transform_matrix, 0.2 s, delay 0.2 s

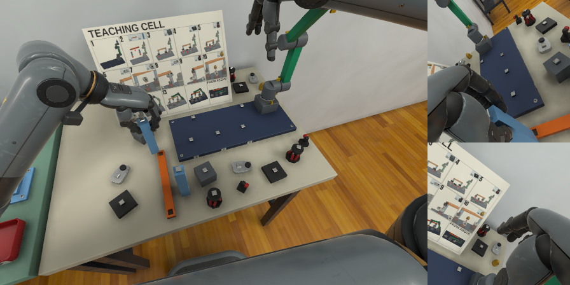R 543 -213 296, 0 0 -100, 100 0 0, 96, tips 17 -13 122, 29 106 124, 6 107 125, -18 107 121. L 473 95 140, 0 1 -100, -30 95 1, 17, tips 17 -30 123, 25 -64 124, 6 -63 125, -13 -42 57. Base. Head -11 54. Camera 121 -14 523, 57 -12 -81, -20 -98 0
right matrix: 0.002 1.000 0.001 0.543 1.000 -0.002 -0.001 -0.213 -0.001 0.001 -1.000 0.296; gripper: 0.096; thumb: 0.017 -0.013 0.122; index: 0.029 0.106 0.124; middle: 0.006 0.107 0.125; ring: -0.018 0.107 0.121
left matrix: -0.953 -0.302 0.001 0.473 -0.302 0.953 0.006 0.095 -0.003 0.005 -1.000 0.140; gripper: 0.017; thumb: 0.017 -0.030 0.123; index: 0.025 -0.064 0.124; middle: 0.006 -0.063 0.125; ring: -0.013 -0.042 0.057
base: 0.000 0.000 0.000
head: -0.199 0.947

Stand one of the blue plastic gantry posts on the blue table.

right matrix: 0.001 1.000 0.000 0.543 1.000 -0.001 0.001 -0.213 0.001 0.000 -1.000 0.295
left matrix: -0.988 -0.151 0.015 0.555 -0.151 0.988 -0.012 0.012 -0.013 -0.014 -1.000 0.156; gripper: 0.003; thumb: 0.022 -0.065 0.107; index: 0.023 -0.045 0.117; middle: 0.006 -0.043 0.115
